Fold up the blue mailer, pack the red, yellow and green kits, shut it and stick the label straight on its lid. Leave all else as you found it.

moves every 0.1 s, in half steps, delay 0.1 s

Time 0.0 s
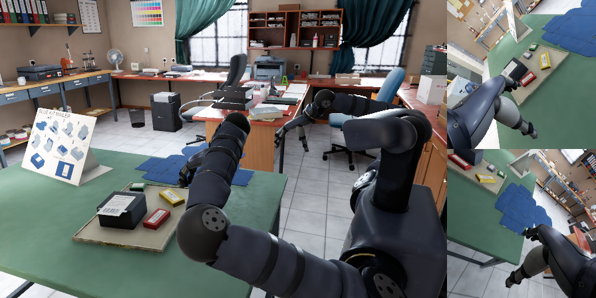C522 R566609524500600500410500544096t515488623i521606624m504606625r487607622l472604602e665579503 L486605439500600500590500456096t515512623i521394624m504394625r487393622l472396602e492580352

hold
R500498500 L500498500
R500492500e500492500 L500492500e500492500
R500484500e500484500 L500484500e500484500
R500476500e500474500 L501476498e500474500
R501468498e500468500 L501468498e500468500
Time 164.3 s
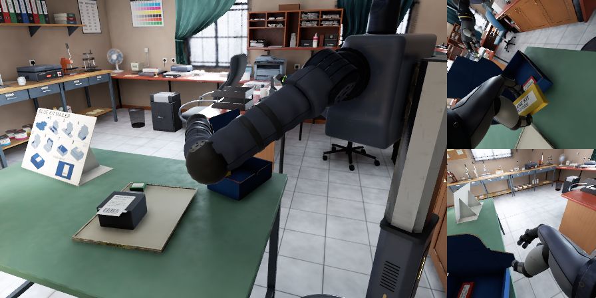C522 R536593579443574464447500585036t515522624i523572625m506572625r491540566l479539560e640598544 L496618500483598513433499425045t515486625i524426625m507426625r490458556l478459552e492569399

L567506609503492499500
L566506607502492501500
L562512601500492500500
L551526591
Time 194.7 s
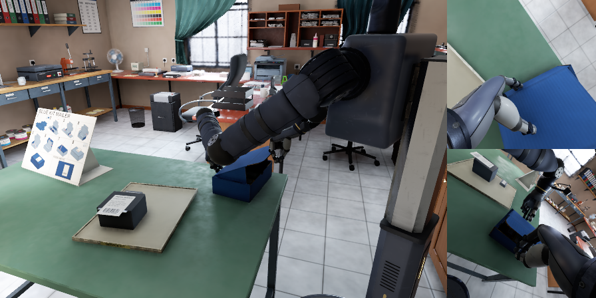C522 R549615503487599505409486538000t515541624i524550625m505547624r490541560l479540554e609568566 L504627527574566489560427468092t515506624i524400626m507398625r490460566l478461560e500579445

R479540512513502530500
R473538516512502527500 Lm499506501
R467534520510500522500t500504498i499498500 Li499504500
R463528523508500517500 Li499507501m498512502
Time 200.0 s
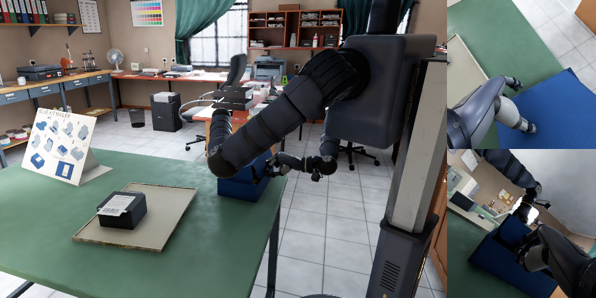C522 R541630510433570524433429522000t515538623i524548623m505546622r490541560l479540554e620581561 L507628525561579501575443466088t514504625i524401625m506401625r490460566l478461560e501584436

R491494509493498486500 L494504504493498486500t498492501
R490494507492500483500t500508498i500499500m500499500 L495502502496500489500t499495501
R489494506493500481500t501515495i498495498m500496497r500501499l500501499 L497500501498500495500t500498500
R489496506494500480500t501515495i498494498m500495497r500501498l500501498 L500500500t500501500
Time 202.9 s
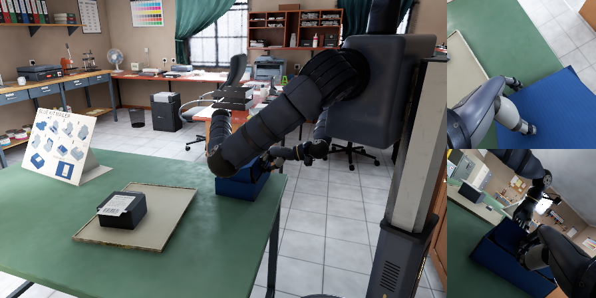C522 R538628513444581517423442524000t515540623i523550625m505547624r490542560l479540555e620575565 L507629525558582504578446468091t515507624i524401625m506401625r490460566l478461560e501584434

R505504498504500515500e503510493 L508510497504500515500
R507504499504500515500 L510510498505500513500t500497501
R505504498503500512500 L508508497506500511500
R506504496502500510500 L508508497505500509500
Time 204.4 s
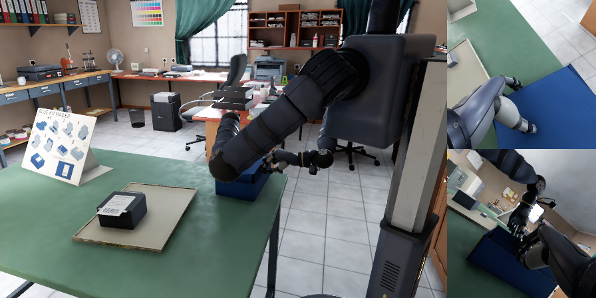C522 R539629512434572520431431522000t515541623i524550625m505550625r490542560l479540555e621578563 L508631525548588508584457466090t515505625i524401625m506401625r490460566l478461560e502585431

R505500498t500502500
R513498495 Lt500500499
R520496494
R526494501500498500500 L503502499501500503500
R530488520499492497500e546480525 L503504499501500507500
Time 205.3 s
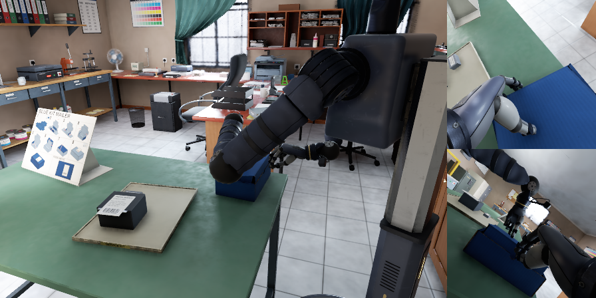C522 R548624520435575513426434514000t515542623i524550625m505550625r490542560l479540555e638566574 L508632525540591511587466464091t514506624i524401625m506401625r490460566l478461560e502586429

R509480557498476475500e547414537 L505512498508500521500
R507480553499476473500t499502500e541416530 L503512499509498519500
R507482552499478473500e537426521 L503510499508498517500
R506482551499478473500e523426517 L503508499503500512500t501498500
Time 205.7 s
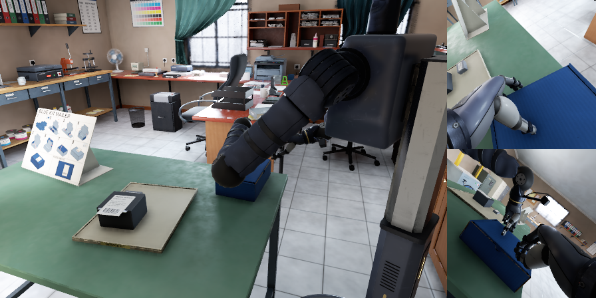C522 R551621532449586502414449501000t515542623i524550625m505550625r490542560l479540555e648549580 L508634525527595516591480463091t514506624i524401625m506401625r490460566l478461560e504588427

R505484548499478473500
R504486539499482478500 L503506499501500503500
R503490528500488485500
R502496514500494491500t500503499 Lt501497501
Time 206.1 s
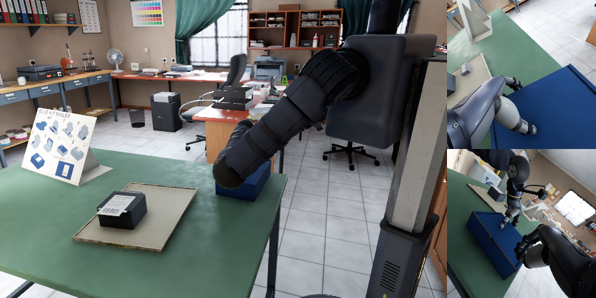C522 R553618541464593496408464488000t514542624i524550625m505550625r490542560l479540555e648536582 L508634525524595517591484463091t515507624i524401625m506401625r490460566l478461560e504588427

hold
hold
hold
L499494502t501497501
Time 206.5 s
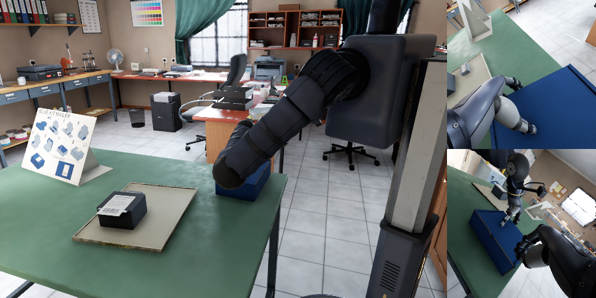C522 R553617542467594495407466487000t515542624i524550625m505550625r490542560l479540555e648534583 L508634525524595517591484463090t515506624i524401625m506401625r490460566l478461560e504588427

L496478498499498502500t501494501i500505500m500505500
L497452488498490499500t500488500i500513500m500513500
R500498500 L498434471497482497500t500491499i500512500e485486495
L500424447493470492500t499492499i500512500m500512500e483484490
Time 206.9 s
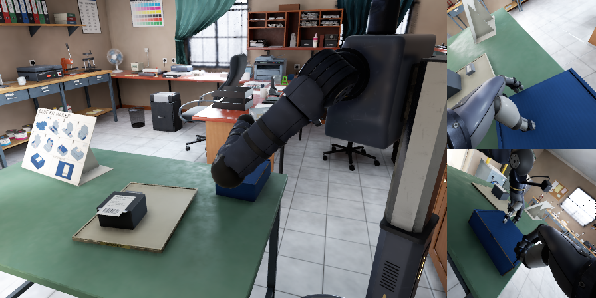C522 R553617542467594495407466487000t515542624i524550625m505550625r490542560l479540555e648534583 L508625522524595518593482469068t515495625i524412625m506412625r490460566l478461560e502587427

L498424427491462487500t500491499i500512500m500512500
L490436414491456485500t500489500i500511500m500511500
L478452407491456485500t500490500i500505500m500505500
L466468401492456483500t500496500i500503500m500503500e483478435
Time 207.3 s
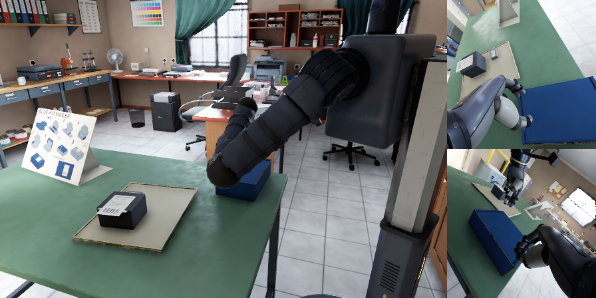C522 R553617542467594495407466487000t515542624i524550625m505550625r490542560l479540555e648534583 L506611505528594520596472499045t515484624i524424625m506424625r490460566l478461560e500585420

L452480397493456481500t500497500e465450416
L433486406495456482500t500499500i500502500e454424407
L412490418499458482500t500493499i499505499m500504499r500499498l501499498e463422411
L397494431499458482500t500498500i500501500m500501500r500499500l501500500e481440426
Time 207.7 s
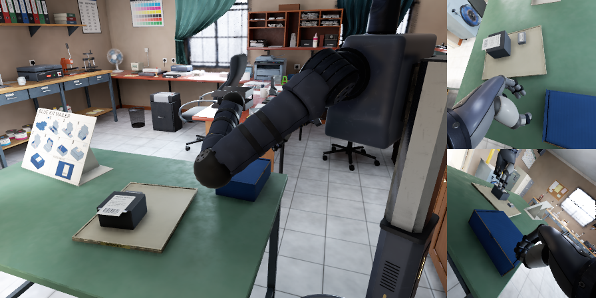C522 R553617542467594495407466487000t515542624i524550625m505550625r490542560l479540555e648534583 L493608486532591527587461529039t515481624i524427625m506426625r490460565l479461559e493572402

L390496437499458482500t500500501i500499500r500500501e493456442
L388496441502460486500t500502501m500498501l500500501
L387498440504460486500t500501500
L388498436505460485500i500499500
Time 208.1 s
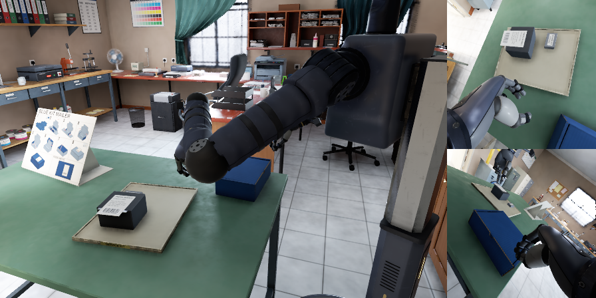C522 R553617542467594495407466487000t515542624i524550625m505550625r490542560l479540555e648534583 L469607473533586538569450553040t515480625i524426625m506426625r490460566l479461560e492564391

L389498434507462485500
L391498435508462488500
L393500436508462488500
L394498434509460489500
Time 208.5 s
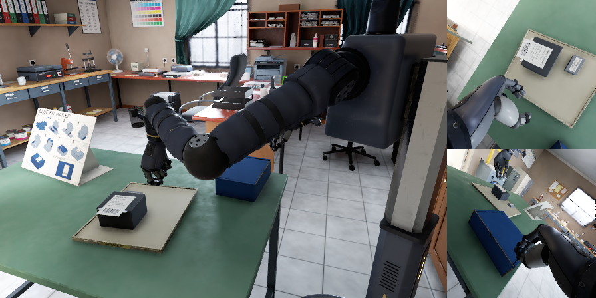C522 R553617542467594495407466487000t515542624i524550625m505550625r490542560l479540555e648534583 L445606460529580552546441566040t515480624i524426625m506425626r490460566l479461560e492560387

L394500432509460489500
L394500432510462492500
L398504434510464492500
L408518441509470495500
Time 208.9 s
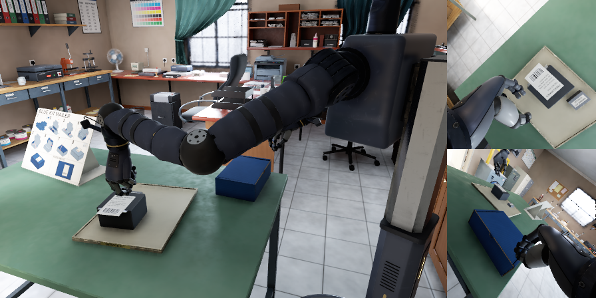C522 R553617542467594495407466487000t515542624i524550625m505550625r490542560l479540555e648534583 L422606446519573565521432570040t515480624i524426625m506425626r490460566l479461560e489558392

L421536451506478496500
L443546466
L465542480
L484526491
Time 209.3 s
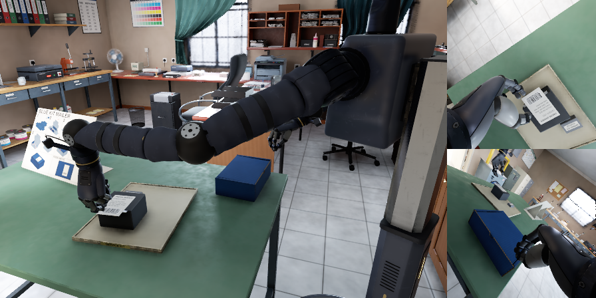C522 R553617542467594495407466487000t515542624i524550625m505550625r490542560l479540555e648534583 L409614438514571569513429570040t515480624i524426625m506425626r490460566l479461560e485557403

hold
hold
hold
L501518503
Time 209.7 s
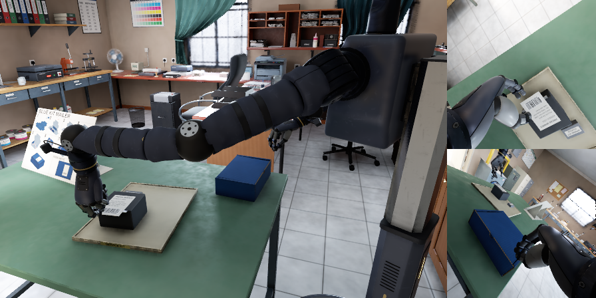C522 R553617542467594495407466487000t515542624i524550625m505550625r490542560l479540555e648534583 L409615438514571569513430570040t515480624i524426625m506425626r490460566l479461560e485557404

L499536506
L502552510500498500500
L502558514t500496500i500504500m500505500
R500500500 L504550520t500495500i500505500
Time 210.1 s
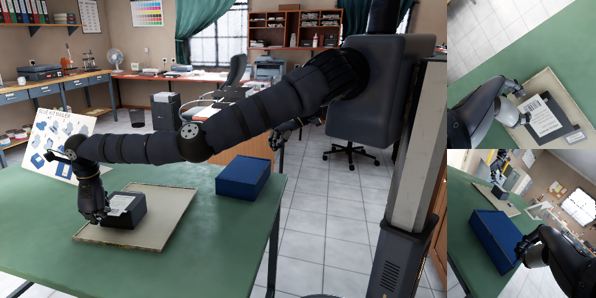C522 R553617542467594495407466487000t515542624i524550625m505550625r490542560l479540555e648534583 L409625440513571569513430570039t515480624i524426625m506426626r490460566l479461560e485560408

L505534524t500495500m500506500
L505516524t500496500i500505500m500506500
L505506522t500496500i500505500m500506500
L503500512t500496500i500505500m500506500
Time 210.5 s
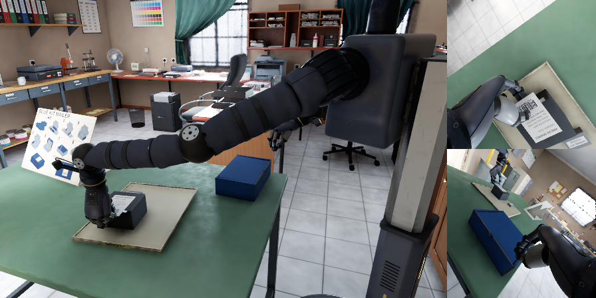C522 R553617542467594495407466487000t515542624i524550625m505550625r490542560l479540555e648534583 L410630445513571569513430570026t515474624i524433625m506434626r490460566l479461560e485562412

L500498504t500496500i500505500m500506500
L498496499t500496500i500505500m500506500
L499496497t500496500i500505500m500506500
L500496496t500496500i500505500m500506500
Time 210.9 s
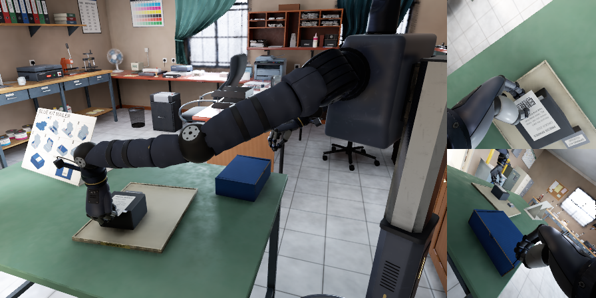C522 R553617542467594495407466487000t515542624i524550625m505550625r490542560l479540555e648534583 L410630445513571569513430570014t515469624i524439625m506442626r490460566l479461560e485562412

L501496494t500495500i500505500m500506499
L500494496t500495500i500505500m500506499
L500496496t500495500i500505500
L500496496t500495500i500505500m500502500
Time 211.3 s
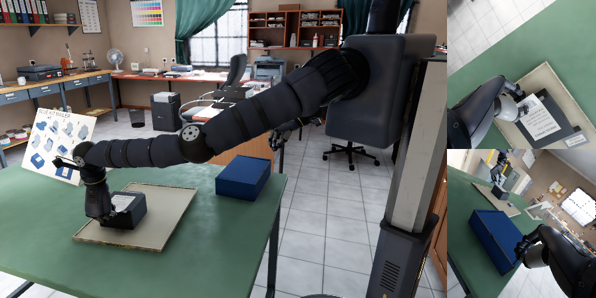C522 R553617542467594495407466487000t515542624i524550625m505550625r490542560l479540555e648534583 L410629444513571569513430570002t515464625i524445626m506449625r490460566l479461560e485562411

L500498496t500499500i500502500
L499498493t500495498i499501499m500502499r500500499l500500499
L499500493t500491496i499502498m499505497r500500497l500500497
Lt501488496i499504498l501500497
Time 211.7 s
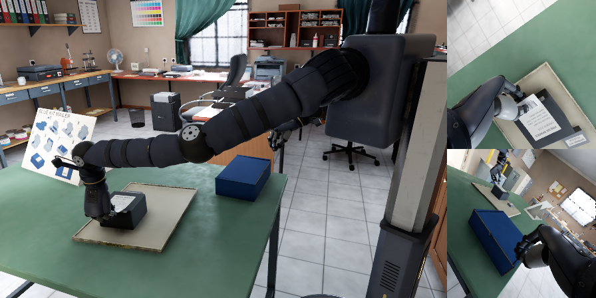C522 R553617542467594495407466487000t515542624i524550625m505550625r490542560l479540555e648534583 L410628443513571569513430570000t515462624i523448625m506449625r490460565l479461559e485562411

Lt501490496m499505497r500500497
L501492503t501491497r500500497l501499497
L503482508m500505497
L503472512m500505498r500500497l500500498
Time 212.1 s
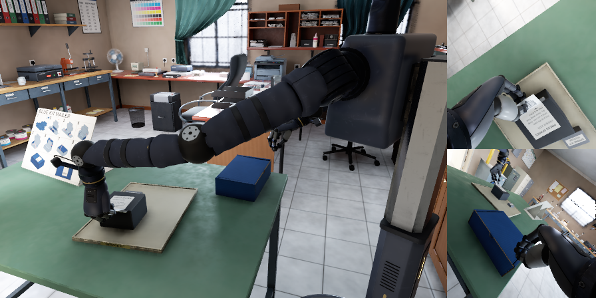C522 R553617542467594495407466487000t515542624i524550625m505550625r490542560l479540555e648534583 L410627444513571569513430570000t515461623i523448625m506450624r490460561l479460555e485562410

L503466517r500500497l500500498
L503464517
L503464517r500499497l500499498
L503462517
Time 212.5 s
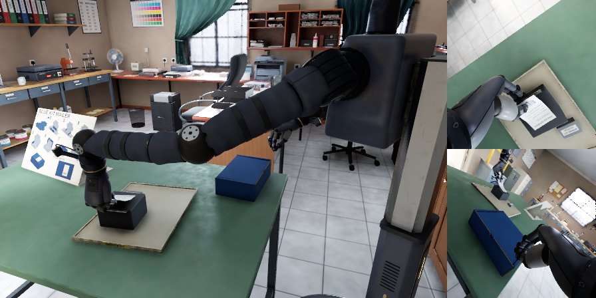C522 R553617542467594495407466487000t515542624i524550625m505550625r490542560l479540555e648534583 L411619447513572569513430570000t515461624i523448625m506450625r490460558l479460553e485561408

L503462517
L502460514r500499499l500499499
L502458514
L502452510
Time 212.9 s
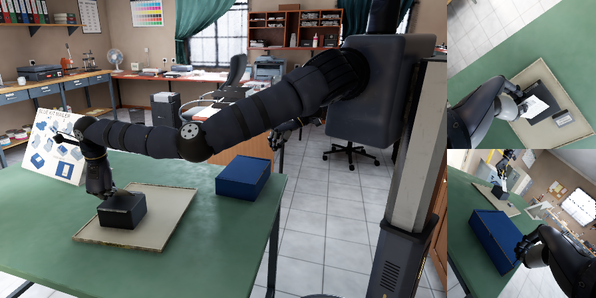C522 R553617542467594495407466487000t515542624i524550625m505550625r490542560l479540555e648534583 L411611450513571569513430570000t515461624i523448625m506450625r490459557l478459551e485559407

L502446505i499504498r499499499
L502452501
L499466502
L499482502
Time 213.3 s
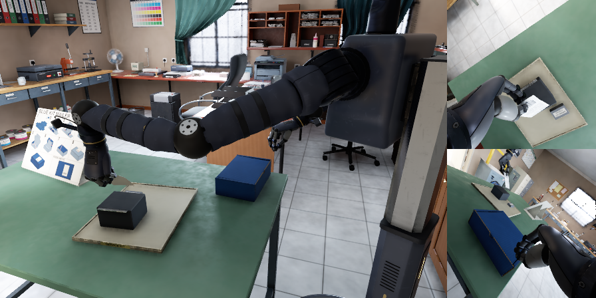C522 R553617542467594495407466487000t515542624i524550625m505550625r490542560l479540555e648534583 L411601451513571569513430570000t515461624i523449624m506450625r490458556l478458551e484556406

L500494500
hold
hold
R489500506496494498500 L515500505500512500500
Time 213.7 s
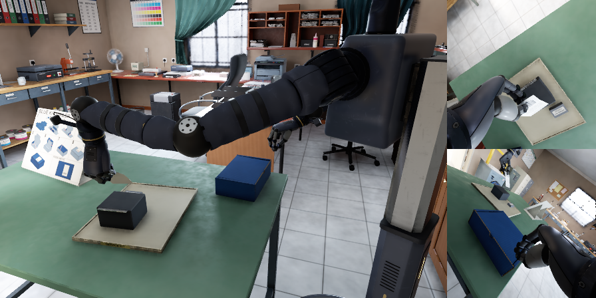C522 R553617542467594495407466487000t515542624i524550625m505550625r490542560l479540555e648534583 L411601451513571569513430570000t515461624i523449624m506450625r490458556l478458551e484556406

R474502514491486496500 L530500511497528501500
R457506522486478492500 L546500519495544502500e506504476
R446508528483472490500 L558500526495556502500
R440508535481470489500 L566500528495562502500
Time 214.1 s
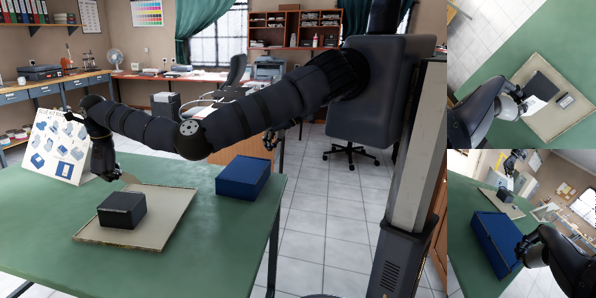C522 R545618546473595482408469476000t515542624i524550625m505550625r490542560l479540555e641535583 L421601454531574560534432565000t515461624i523449624m506450625r490458556l478458551e485557402

R440508535481470489500 L568498529497564503500
R442508531481470489500 L570498530497564503500
R440508530481470489500 L570498530495564502500
R440508530481470489500 L567498531497562503500
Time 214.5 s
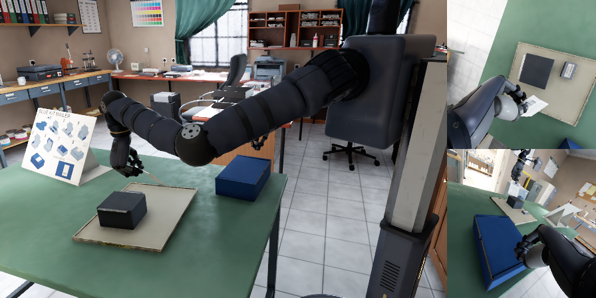C522 R533620552487592464413472460000t515542624i524550625m505550625r490542560l479540555e626542581 L437600460553576537562436545000t515461624i523449624m506450625r490458556l478458551e486558399

R443508529483470490500 L567500531498562504500
R454506525487476490500 L570500530498562504500
R468504518490484493500 L572498530500562504500
R486500511495492498500 L575498529500562504500
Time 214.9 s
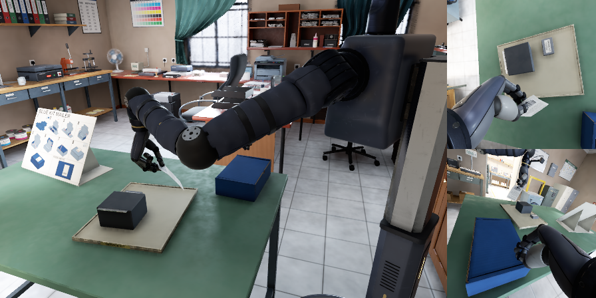C522 R523621557501588452419473448000t515542624i524550625m505550625r490542560l479540555e606549573 L452600465561579510578438513000t515461624i523449624m506450625r490458556l478458551e487560398

R498500504 L576498530500562504500
L576498532500562504500t500492497i499503499r500499500
L576498532500564504500e499502508
L575498529502564505500
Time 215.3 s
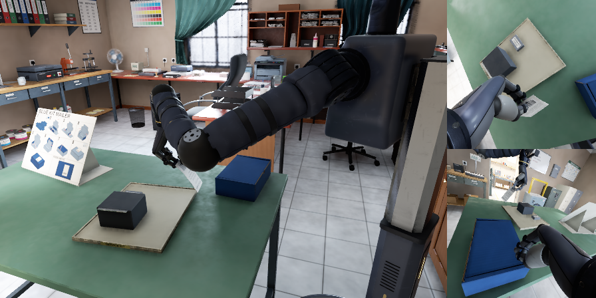C522 R523621557501588452420472447000t515542624i524550625m505550625r490542560l479540555e604550572 L468600471556581481577441476000t515461623i523448624m506450625r490457556l478458551e487561399

L575498529505562504500
L577500528505562502500
L579500529504562502500
L579498529505562504500
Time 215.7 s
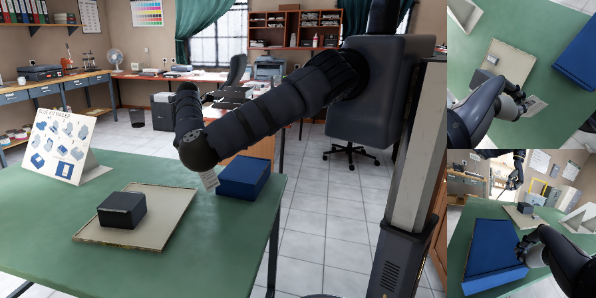C522 R523621557501588452420472448000t515542624i524550625m505550625r490542560l479540555e604550572 L484600476539583461559445441000t515461623i523448624m506450625r490457556l478458551e487563402

L577498528505562502500
L575500528504562502500
L571500528504562502500
L557502534500562500500
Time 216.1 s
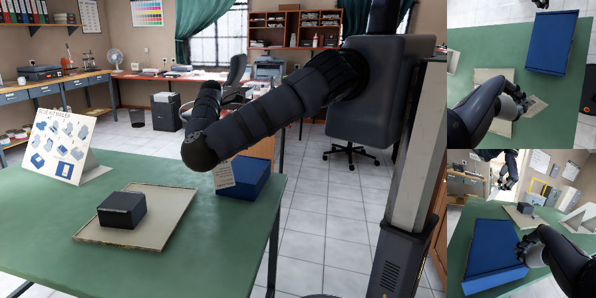C522 R523621557501588452420472448000t515542624i524550625m505550625r490542560l479540555e604550572 L499600482516586451528448419000t515461623i523448624m506450625r490457556l478458551e488566409

L544504539496564500500
L534506546494564499500e489488568
L530508546494562499500e488482565
L526508545494560499500e496490566
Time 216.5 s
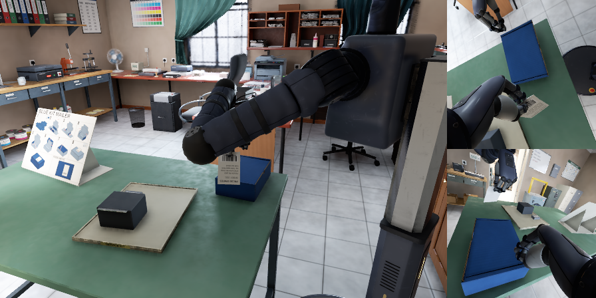C522 R523621557501588452420472448000t515542624i524550625m505550625r490542560l479540555e604550572 L506601491491583445488445417000t515461623i523448624m506450625r490457556l478458551e486565423

L529508544494562499500e504496568
L528506545495564502500e498478567
R500500500 L529506544494562504500e499476565
L527506543494562504500
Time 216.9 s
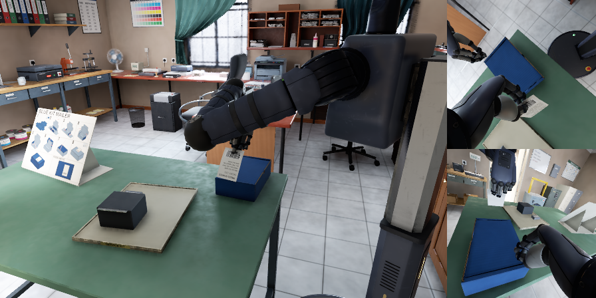C522 R523621557501588452420472448000t515542624i524550625m505550625r490542560l479540555e604550572 L511603500466580451454440434000t515461623i523448624m506450625r490457556l478458551e486562437

L527508543494562504500
L526508540496562505500
L527506538498564505500t499492498i499504499
L526506540498564505500
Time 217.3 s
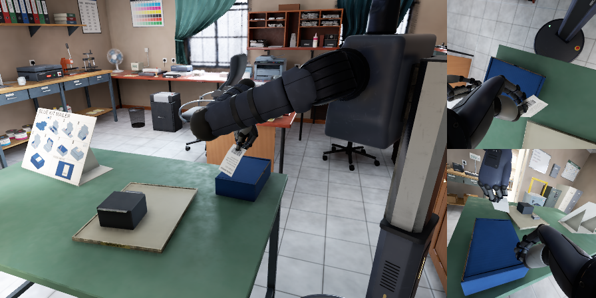C522 R523621557501588452420472448000t515542624i524550625m505550625r490542560l479540555e604550572 L515604510444577469432436464000t515461624i523449624m506450625r490457556l478458551e489561449

L524508539498562505500
L522512539498562505500
L520514538499564506500
L517518536499564506500
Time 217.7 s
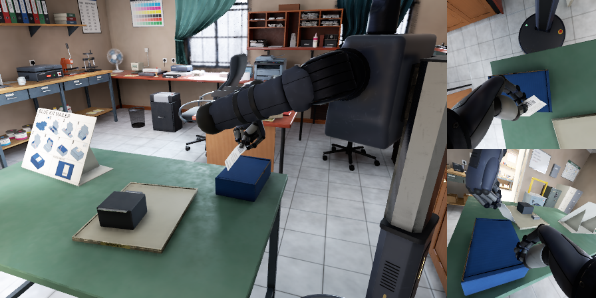C522 R523621557501588452420472448000t515542624i524550625m505550625r490542560l479540555e604550572 L520607519433574497426433499000t515461624i523449625m506450625r490457556l478458551e493559458

L512520536501562507500t499491497i499505498m500505498
L511518529502550505500
L506514520501538503500
L504508511502522501500
